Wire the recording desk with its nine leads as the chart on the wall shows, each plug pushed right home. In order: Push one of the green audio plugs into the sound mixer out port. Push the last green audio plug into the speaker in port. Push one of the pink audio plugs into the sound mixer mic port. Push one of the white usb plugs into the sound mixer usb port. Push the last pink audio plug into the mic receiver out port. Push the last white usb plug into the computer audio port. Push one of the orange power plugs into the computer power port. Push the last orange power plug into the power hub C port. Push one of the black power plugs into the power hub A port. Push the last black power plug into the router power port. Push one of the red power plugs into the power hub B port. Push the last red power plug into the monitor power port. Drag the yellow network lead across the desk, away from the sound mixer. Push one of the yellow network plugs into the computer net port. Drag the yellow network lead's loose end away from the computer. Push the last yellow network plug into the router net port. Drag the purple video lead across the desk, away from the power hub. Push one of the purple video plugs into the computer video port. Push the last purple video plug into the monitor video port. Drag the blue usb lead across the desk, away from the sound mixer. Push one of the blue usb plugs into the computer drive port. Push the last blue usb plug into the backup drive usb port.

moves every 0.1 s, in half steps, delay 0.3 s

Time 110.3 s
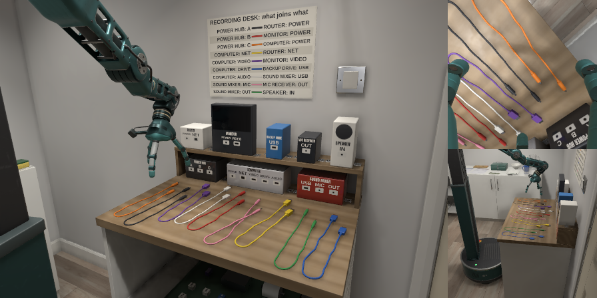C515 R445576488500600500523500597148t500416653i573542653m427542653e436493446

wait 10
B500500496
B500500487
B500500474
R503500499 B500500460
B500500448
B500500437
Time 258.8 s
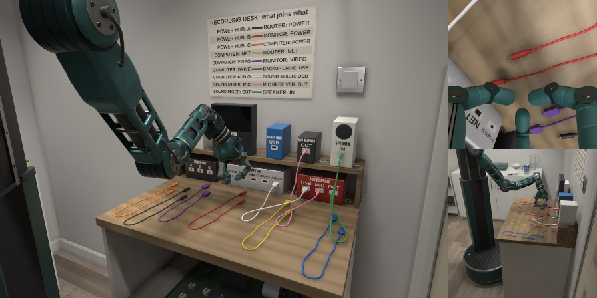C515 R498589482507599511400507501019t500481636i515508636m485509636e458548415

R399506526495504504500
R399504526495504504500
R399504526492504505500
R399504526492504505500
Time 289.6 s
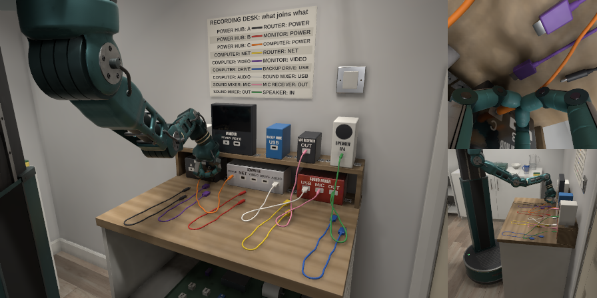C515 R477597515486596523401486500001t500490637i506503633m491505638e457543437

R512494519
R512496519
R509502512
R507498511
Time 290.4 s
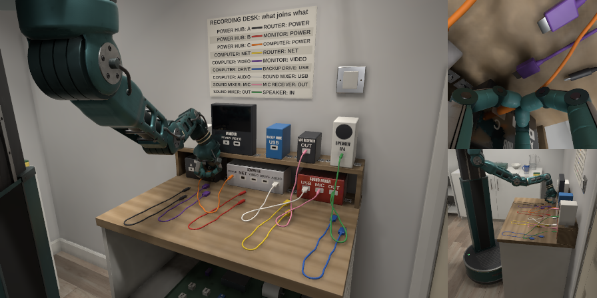C515 R478597516486596523401486500001t500490637i506503633m491505638e457541439

R507496509
R504496505
R502496501
R501496498
hold
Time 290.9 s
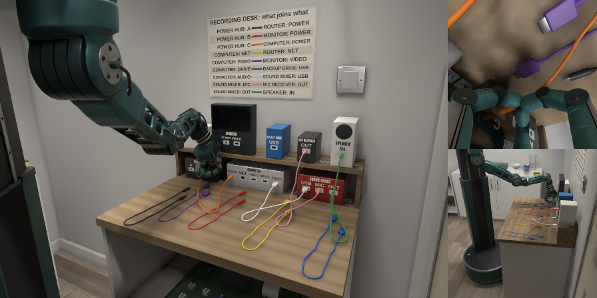C515 R478597516486596523401486500002t500490638i506503633m491505638e457541438

R501498498
hold
hold
Rt500504497m506497496
Rt500499498i504502502m501500497
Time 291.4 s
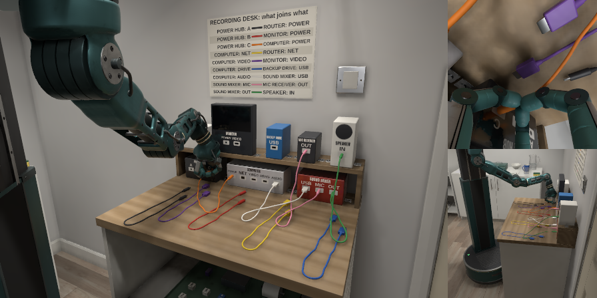C515 R478597516486596523401486500002t500490638i506503633m491505638e457543437

Rt500494499i508505503m496503498
Rt500493499i510506503m494504498
Rt500494500i510506504m494503499
Ri507504502
Rt500499500i505503502m499501501
hold
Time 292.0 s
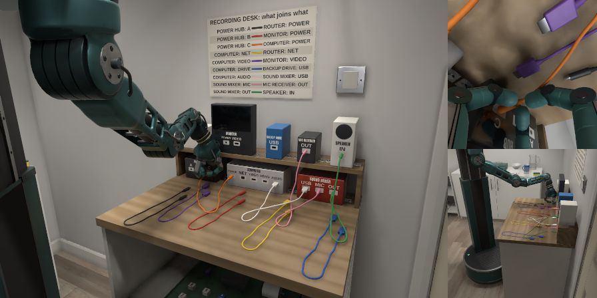C515 R478597516486596523401486500017t500483637i514508636m486508636e457543437

R498498499t500501500
R498492496
R494486490i501500501
R491484483i499499500
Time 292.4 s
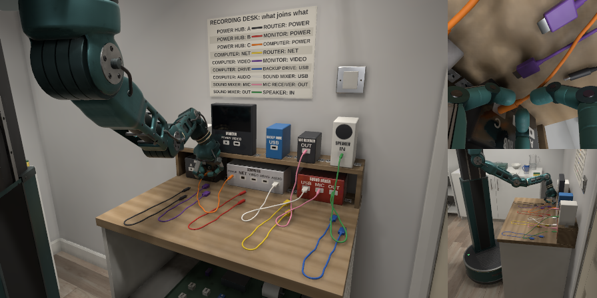C515 R478597516486596523401486500021t500482637i517510637m484509637e457543437

R489488472i497498499m500500499
R488492462
R489496452
R492496447
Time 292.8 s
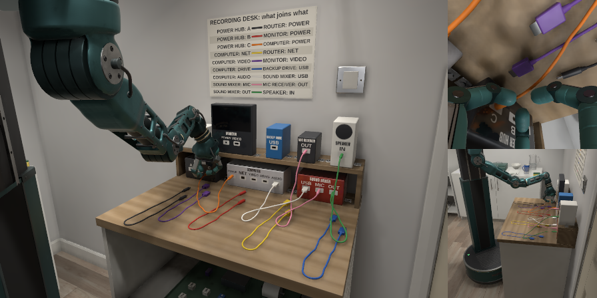C515 R477594514486596524401486500021t500482637i518510637m484509637e456545436

R496498456
R498500476
hold
hold
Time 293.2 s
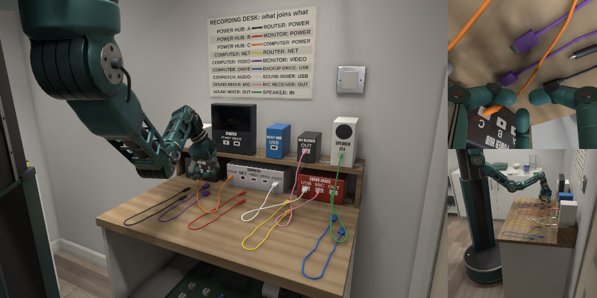C515 R474593503487596524401486500019t500482637i516509637m484509636e454556427

hold
hold
R488480504491502495500t500499500i501500500
R474464508483504490500
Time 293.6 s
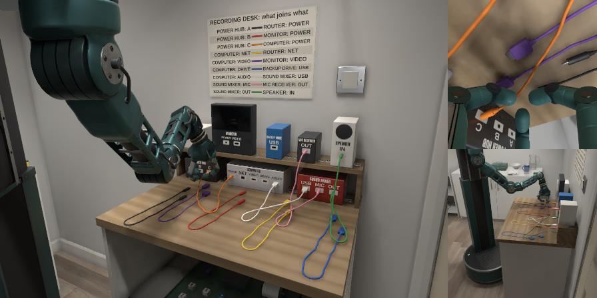C515 R474593502486596523401486500019t500482637i516509637m484509636e454556427

R450472505479506488500
R434498498477506488500
R423514492477506488500
R428516492478504489500
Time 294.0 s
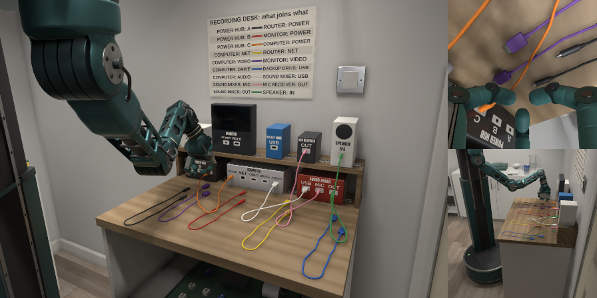C515 R471589503491598516400490502020t500482637i516509637m484509636e452552430

R453512493486504492500
hold
hold
hold
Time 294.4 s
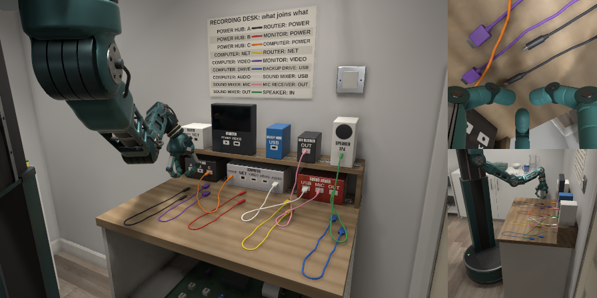C515 R456592501500600501400500507020t500482637i516509637m484509636e441545437

hold
hold
hold
R503500499 B500500501
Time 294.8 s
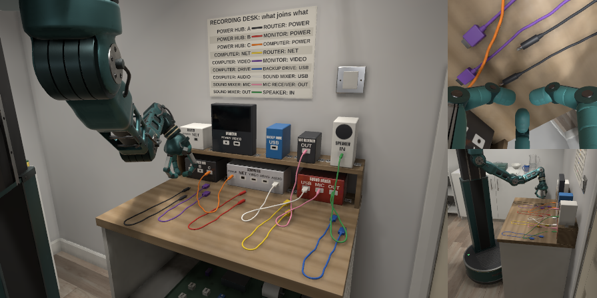C515 R456592501500600500400500508020t500482637i516509637m484509636e441545437

B500500503
R504500500 B500500504
R505500499 B500500505
R505500499500502500500 B500500506
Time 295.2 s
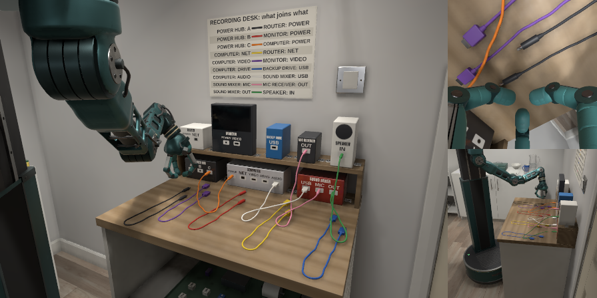C515 R456592501500600500400500508020t500482637i516509637m484509636e441545437

R508500498 B500500508
R511500497500502500500 B500500509
R514498497500502500500 B500500510
R515500495500504500500 B500500511
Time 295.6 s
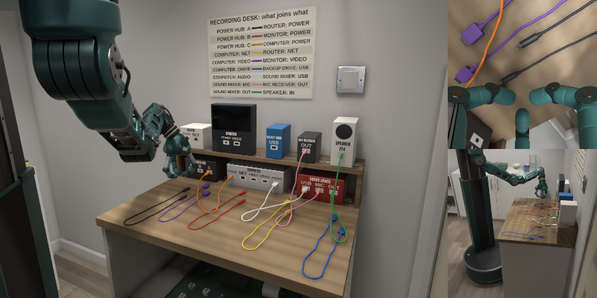C515 R455592501500600500400500507020t500482637i516509637m484509636e441545437

R516500496500504500500 B500500511
R519500495500504500500 B500500512
R524498495500504500500 B500500513
R525500494500504500500 B500500515
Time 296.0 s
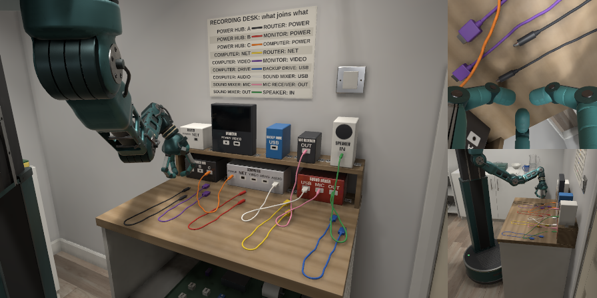C515 R454592501500600500400500506020t500482637i516509637m484509636e440546437

R525500494500506500500 B500500516
R526500495500506500500 B500500517
R529498494500506500500 B500500517
R532500493500506500500 B500500518
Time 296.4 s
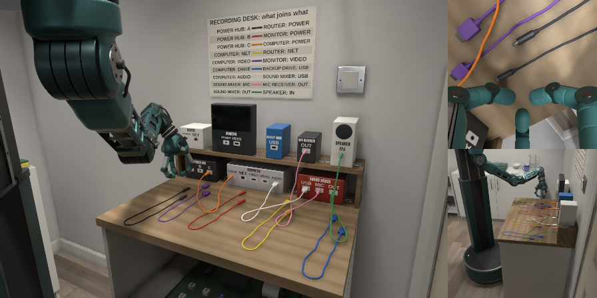C515 R453592501500600500400500505020t500482637i516509637m484509636e440546437

R533500492500508500500 B500500519
R535500493500508500500 B500500520
R535500493500506500500 B500500520
R537500492498508499500 B500500521
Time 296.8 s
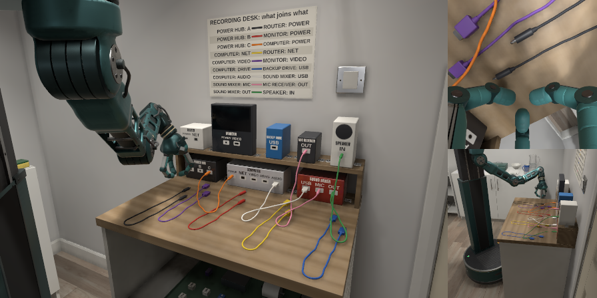C515 R453592502500600501400500505020t500482637i516509637m484509636e439547438

R538500490498508499500 B500500522
R540500491500508500500 B500500523
R540500491500508500500 B500500523
R543500491500510500500 B500500524
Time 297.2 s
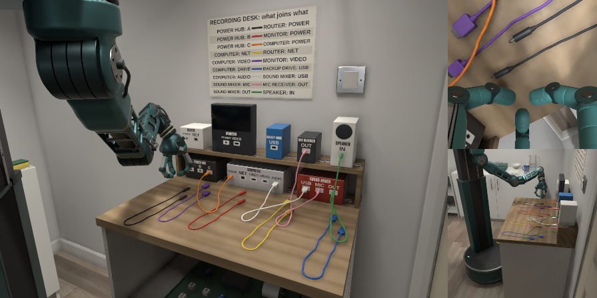C515 R452592502500600500400500504020t500482637i516509637m484509636e439548438

R546498490500510500500 B500500524
R546500490500510500500 B500500524
R546500490500508500500 B500500525
R547500491500510500500 B500500526
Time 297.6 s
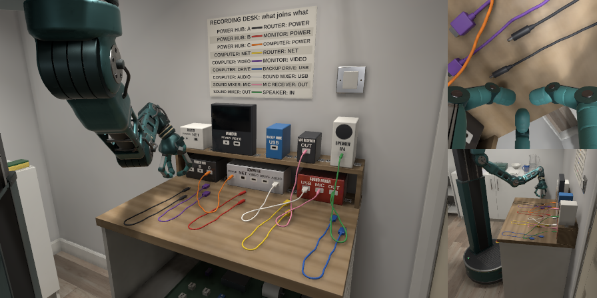C515 R451592502499600500400499504020t500482637i516509637m484509636e438549439

R547500491501510498500 B500500526
R548500489501510498500 B500500526
R549500488500510500500 B500500526
R550500490500510500500 B500500527
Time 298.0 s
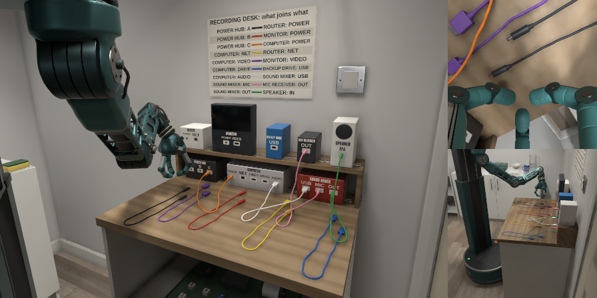C515 R451592502499600500400499504020t500482637i516509637m484509636e438550439

R551500489498510499500 B500500527
R550500490498510499500 B500500527
R551500489500512500500 B500500526
R553500490500512500500 B500500527
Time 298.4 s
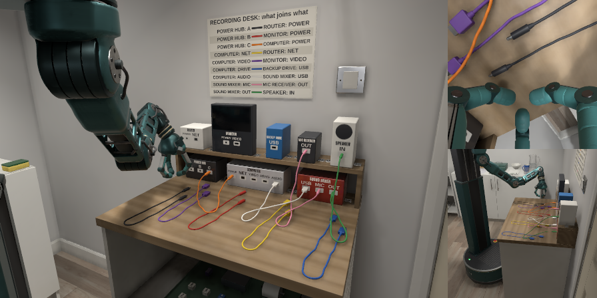C515 R450592502500600500400500503020t500482637i516509637m484509636e437552439

R551500489500510500500 B500500527
R550498490500510500500 B500500527
R551500489500510500500 B500500526
R553500490500510500500 B500500526
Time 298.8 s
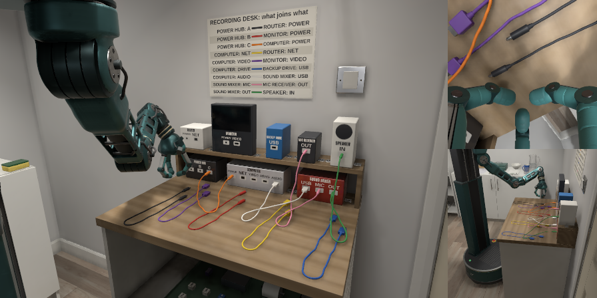C515 R450592502500600500400500503020t500482637i516509637m484509636e437553440

R553500490500510500500 B500500526
R550500490500512500500 B500500526
R548500489500510500500 B500500526
R548500489501510498500 B500500525
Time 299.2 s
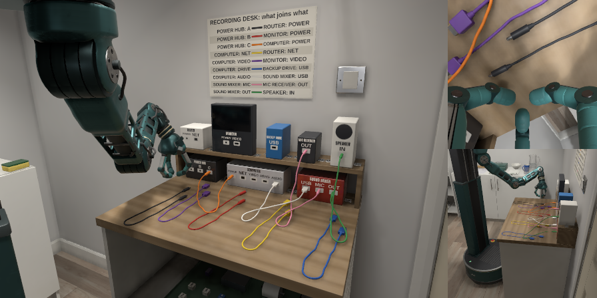C515 R451592502499600500400499503020t500482637i516509637m484509636e436554440

R550500490501510498500 B500500525
R548500489498510499500 B500500524
R548500489498510499500 B500500523
R547500491500510500500 B500500523
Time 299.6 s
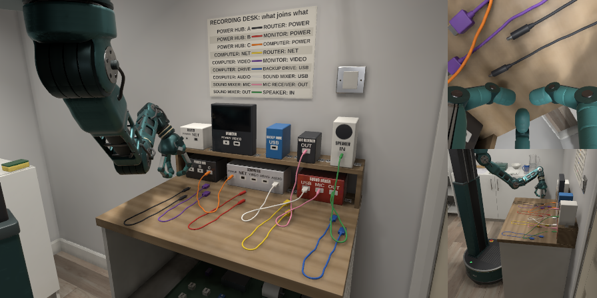C515 R451592502500600501400500503020t500482637i516509637m484509636e436555440

R546500490500510500500 B500500522
R546500490500510500500 B500500522
R543500491500510500500 B500500521
R540500491500508500500 B500500520
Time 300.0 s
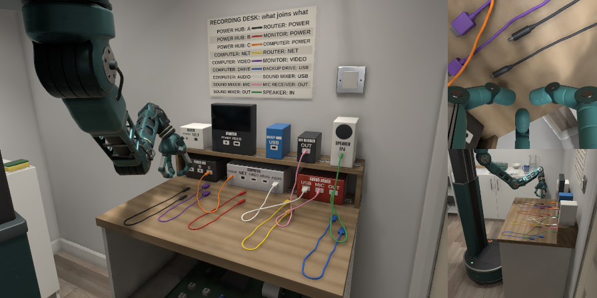C515 R451592502500600500400500504020t500482637i516509637m484509636e436555440

R540500491500508500500 B500500519
R540500491500508500500 B500500519
R537500492500508500500 B500500518
R536500491500508500500 B500500517
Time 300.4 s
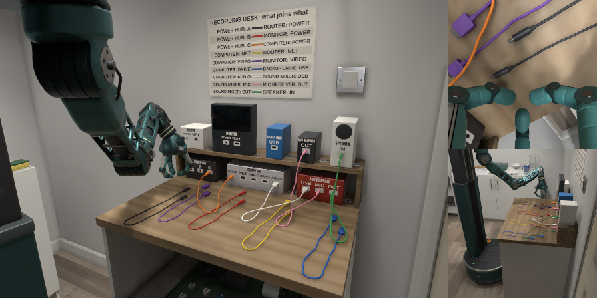C515 R452592502499600500400499504020t500482637i516509637m484509636e435556440

R535500493500508500500 B500500516
R534498494500506500500 B500500515
R532498493499506497500 B500500515
R529500494501506498500 B500500514
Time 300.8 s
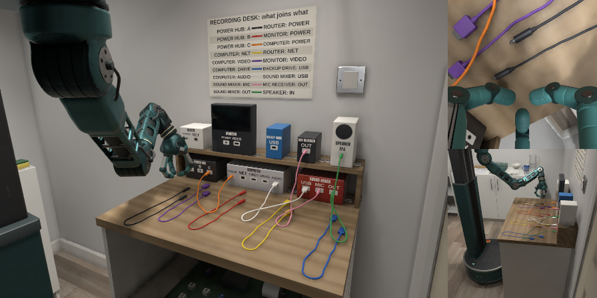C515 R452592502499600500400499505020t500482637i516509637m484509636e435556440

R527500493500506500500 B500500512
R527500493500506500500 B500500511
R526500495500506500500 B500500510
R524500495 B500500509
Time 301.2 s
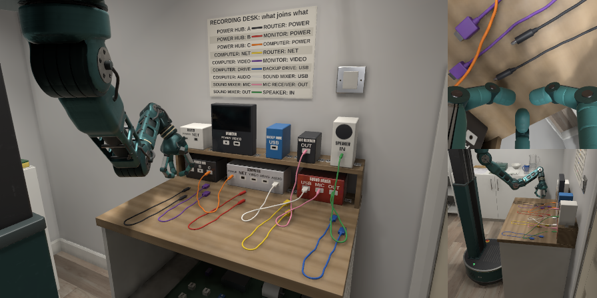C515 R453592502500600500400500505020t500482637i516509637m484509636e435557440

R519500495500504500500 B500500508
R516500496 B500500507
R516500496500504500500 B500500506
R515500498 B500500505
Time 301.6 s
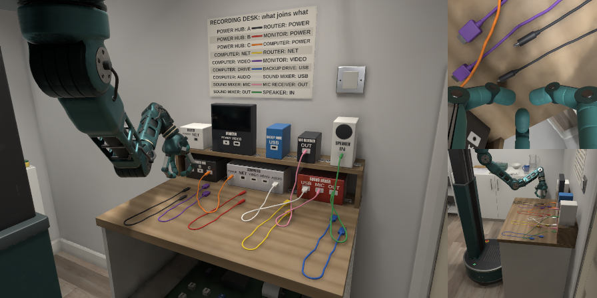C515 R454592501500600501400500506020t500482637i516509637m484509636e436557440

R511500497500502500500
R508500498498502499500 B500500502
R508500498
R507500500500502500500
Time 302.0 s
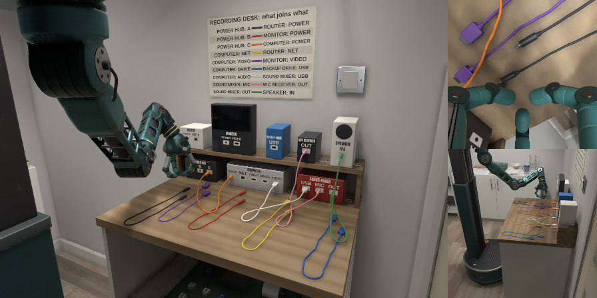C515 R455592501499600501400499506020t500482637i516509637m484509636e436557440

R505500499
R504500498
hold
hold
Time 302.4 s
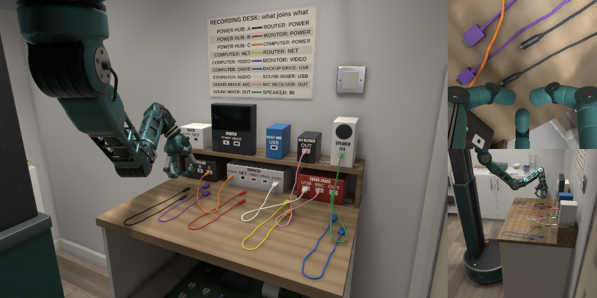C515 R456592501500600500400500508020t500482637i516509637m484509636e436557441

R501504498
R509526496500498500500
R516548493
R513556494500498500500
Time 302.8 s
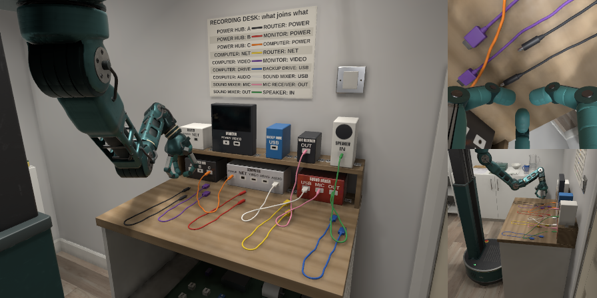C515 R457592501500600500400500508020t500482637i516509637m484509636e437557440

R508550498500498500500
R504538498
R503526499
R500518500
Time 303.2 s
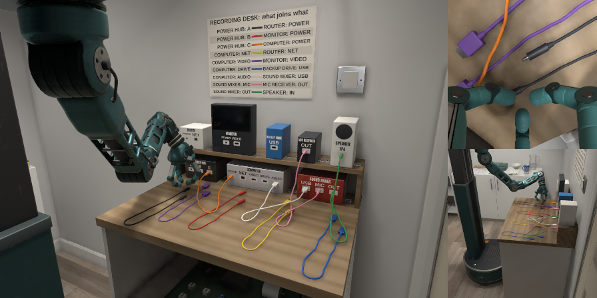C515 R459602500500600500400500506020t500482637i516509637m484509636e438560437

R500514500
hold
hold
hold
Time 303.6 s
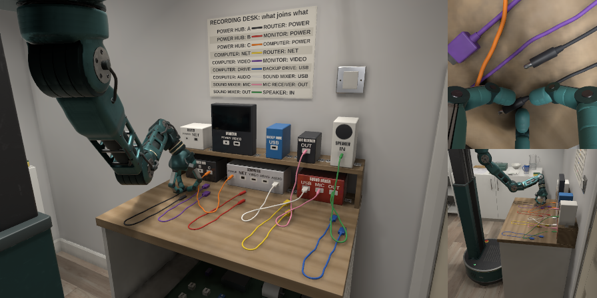C515 R460606500500600500400500506020t500482637i516509636m484509636e438561436

Rt500501500
Rt500505500i496498501m504498501
Rt500505500
Rt500505500i496498500m504498500
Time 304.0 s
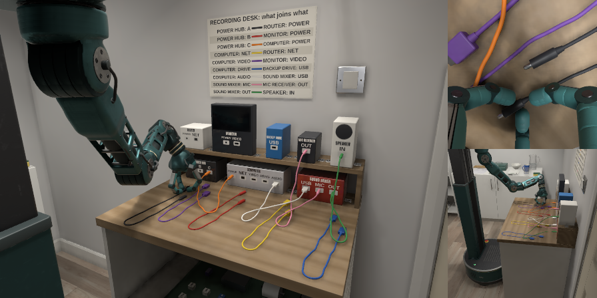C515 R460606499500600500400500506020t500482637i516509636m484509636e438561436

Rt500504500i496498500m505497499
Rt500499500i496497500m501499499
Rt500500499i499500500m501499499
Rt500504497i496498497m505497496
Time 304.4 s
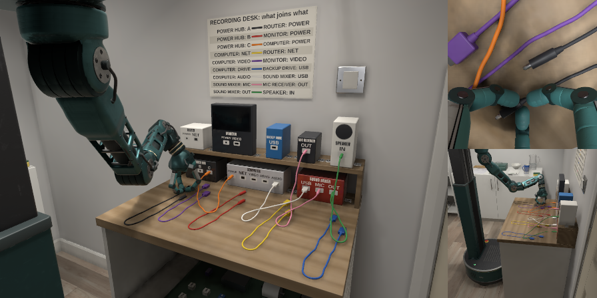C515 R459606499500600500400500506011t500487637i513507637m488507637e438561436

Rt500507496i493496495m508495494
Rt500508495i492495494m510494493
hold
R500500500506500494500
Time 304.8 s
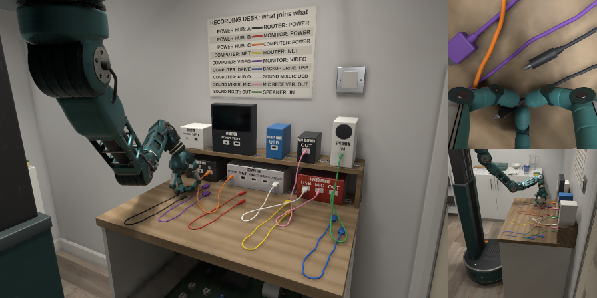C515 R459607499500600500400500506009t500487637i510506635m488507637e438561436

R500502500516500489500t500506496i496497497m509495494
R498502499524500484500t500505497i497498498m507496495
R498502499526500483500t500506497m508495495
R498504499526500483500t500506496i496497497m509495494
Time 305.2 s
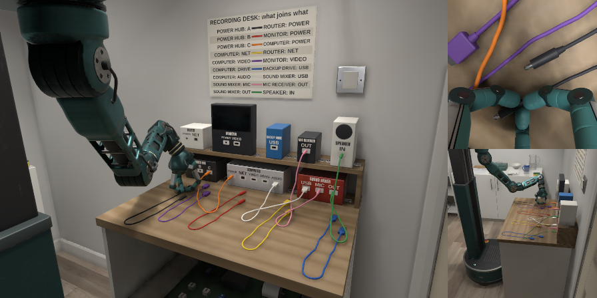C515 R460607500502600502400502506007t500488637i509505634m489507637e437562435

R500506500526500483500t500507496i495497497m510494493
R500506500520500486500t500507495i494497496
R501504503511500493500
R502498504t500507495
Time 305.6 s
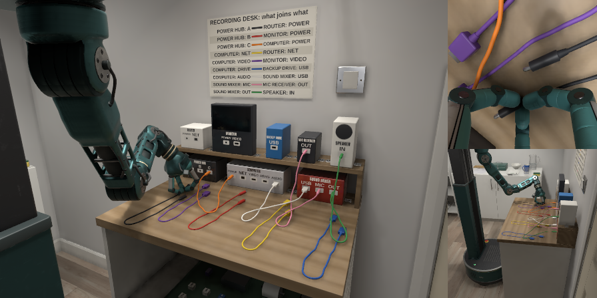C515 R460606500515596522401513508007t500488637i509505634m489507637e434569424

R502488504
R501472503
R499454502t500506496i495497498m509495494
R500458500t500505497i497498499m508496495
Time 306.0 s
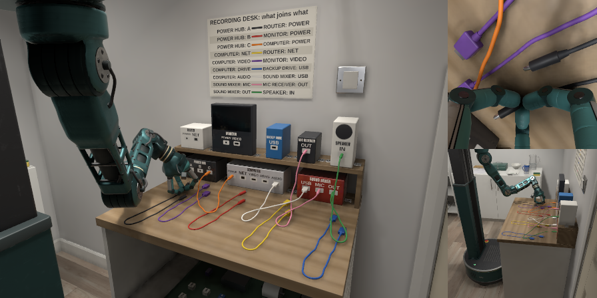C515 R460605500517595527402516508007t500488637i509505634m489506637e433571422

Ri497498498
hold
Rt500506496
hold
